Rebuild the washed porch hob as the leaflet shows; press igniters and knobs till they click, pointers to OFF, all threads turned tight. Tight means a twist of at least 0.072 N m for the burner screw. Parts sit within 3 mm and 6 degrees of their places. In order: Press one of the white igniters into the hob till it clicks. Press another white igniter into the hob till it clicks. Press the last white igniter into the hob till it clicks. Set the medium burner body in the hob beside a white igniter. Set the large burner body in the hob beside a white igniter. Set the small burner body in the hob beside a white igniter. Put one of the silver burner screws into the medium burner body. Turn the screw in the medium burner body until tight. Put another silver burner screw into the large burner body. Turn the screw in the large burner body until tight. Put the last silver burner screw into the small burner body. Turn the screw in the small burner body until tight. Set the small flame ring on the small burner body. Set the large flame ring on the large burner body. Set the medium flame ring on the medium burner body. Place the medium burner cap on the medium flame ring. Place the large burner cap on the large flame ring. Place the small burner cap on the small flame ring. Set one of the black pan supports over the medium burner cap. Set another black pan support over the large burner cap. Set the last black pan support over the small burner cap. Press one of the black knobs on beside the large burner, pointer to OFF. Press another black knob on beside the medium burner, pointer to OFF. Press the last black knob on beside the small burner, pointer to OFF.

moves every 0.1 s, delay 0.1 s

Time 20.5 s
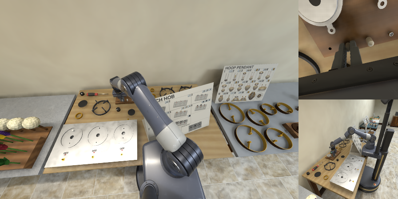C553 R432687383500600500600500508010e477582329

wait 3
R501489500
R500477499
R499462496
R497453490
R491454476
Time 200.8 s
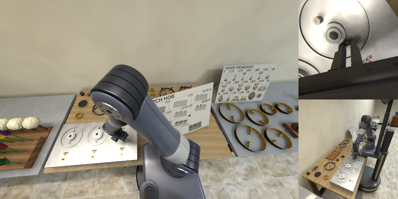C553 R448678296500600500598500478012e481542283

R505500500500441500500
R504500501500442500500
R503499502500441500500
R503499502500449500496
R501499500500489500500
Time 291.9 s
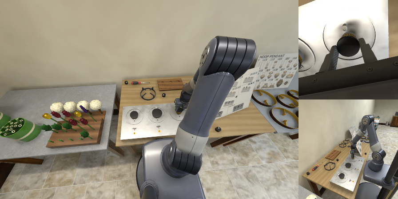C553 R553671347499600500600501509046e543538309

R500506499
R500506499
R500504499
hold
hold
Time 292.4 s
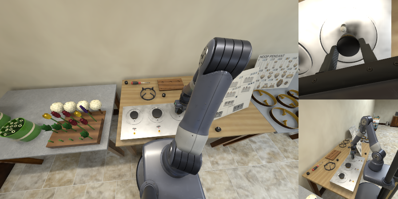C553 R553673347499600500600501509046e544539311

R501501500500500500510
hold
hold
hold
R500493499
R500483500
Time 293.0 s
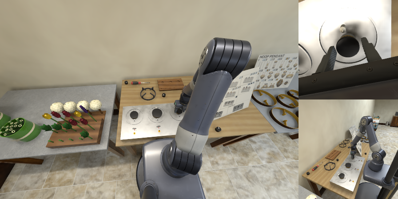C553 R553674347499600500600501509056e544539310

R495474505500497500508
R488470516500494500500
R479473529500491500500
R469482541500488500500
R462491549500486500500
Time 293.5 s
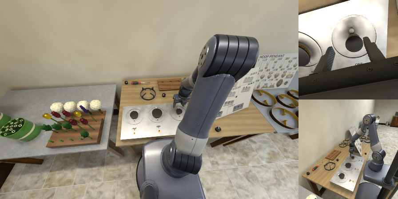C553 R546660356500600500598500520064e537536307

R461497551500485500500
R462499551501485501500
R461501552501484501500
R461502551500484500500
R461504552500483500500
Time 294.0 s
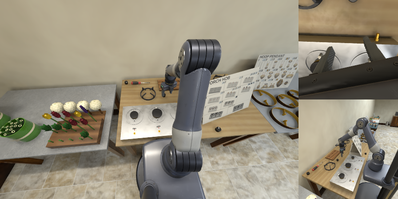C553 R525659384500600500588500547064e527547323

R462506550501484501500
R463509550501485501500
R465515547501486500500
R468524542501487500500
R477527530501490501500
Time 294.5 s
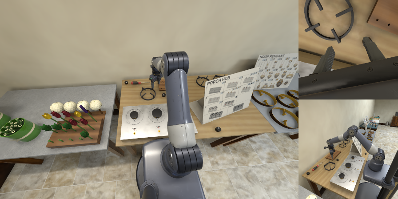C553 R504665411500600499571500570064e516569340

R489525516501494501500
R497518506501497500500
hold
R501501499
hold
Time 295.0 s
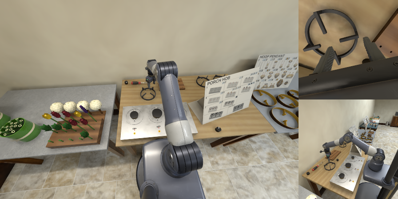C553 R499674418500600500565500576064e514577344

hold
hold
hold
R502499499
hold
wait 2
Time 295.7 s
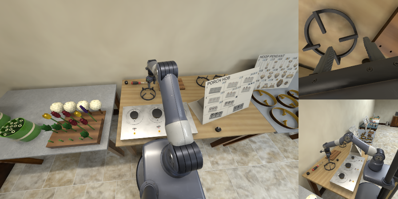C553 R500674417500600500565500576064e515577344

R501506500500501501500
R501514501500502501500
R501519500
R500518500
R500517499
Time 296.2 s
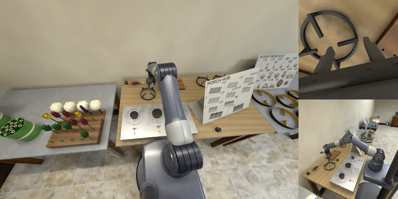C553 R500681418499600500567501575064e515581346

R500514499
R501507499
R501501499
hold
R500499499500500500460
R500499500500500500460
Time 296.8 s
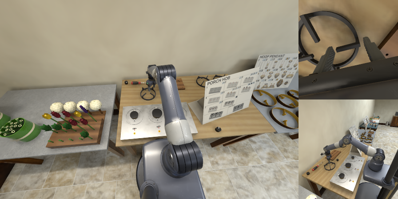C553 R500685418499600500567500575064e514584347

R501499499500500500460
R501499499500500500460
R501499499500500500490
R501499499500500500490
R501499499500500500490
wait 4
R501489499
R500477499
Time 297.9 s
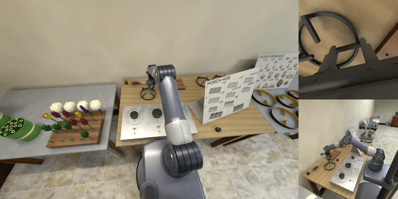C553 R500685418500600500567500575050e514583346

R498459497
R497449491
R493446479
R488452466500499501500
R483464454
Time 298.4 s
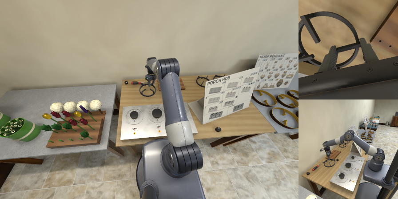C554 R497663411500600501566500575050e514563335

R480476447
R479483443499499501500
R479486443
R479488442498499500500
R479490442498499500500
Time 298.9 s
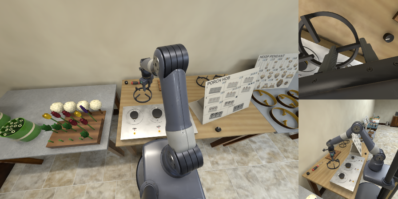C553 R486652383500600501565499576050e510544315

R479492442499499501500
R479495443499499501500
R481503448499499501500
R485512457499499501500
R491524474
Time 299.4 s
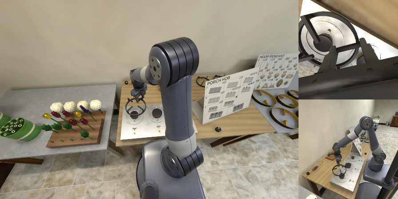C553 R476652354500600501564500577050e508536300

R497533489
R500531498
R501522499
R501511499
hold
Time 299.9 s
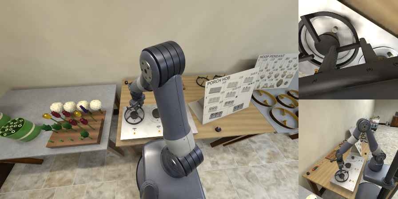C553 R474667349499600500564500577050e502541307

hold
hold
R500499499499500501500
R499501498498500501500
R500503498
R501503499
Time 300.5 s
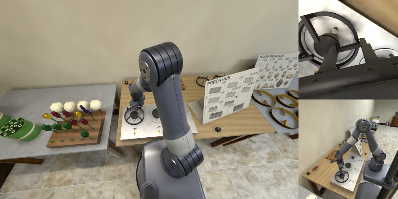C553 R473668349499600499564501577050e502542308

R501504499
R501505499
hold
hold
R501501499500500500510
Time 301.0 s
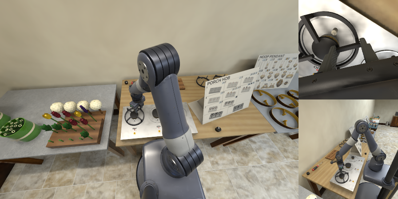C553 R473670349499600499564501577050e501543309

R501501499500500500508
hold
hold
R501498500
R501490500
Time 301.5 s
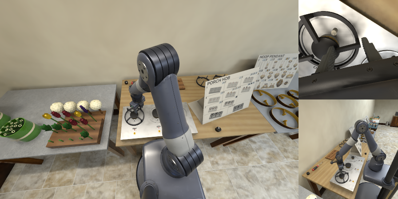C553 R473671349499600499564501577058e501543309

R500480499
R498470498
R493465497500500500507
R482471494
R471482490500501500500
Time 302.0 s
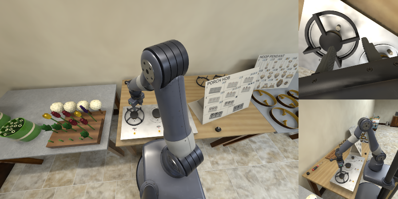C553 R471658348499600499564501577062e504537301

R463490487
R461493486
R468494489
R480494493
R491496497
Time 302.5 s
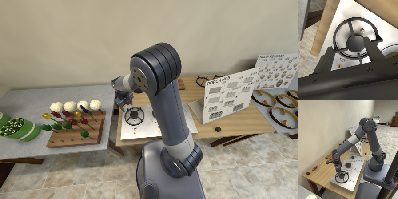C553 R453653342500600499564501577065e497538297

hold
hold
hold
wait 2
B500495500
B500487500
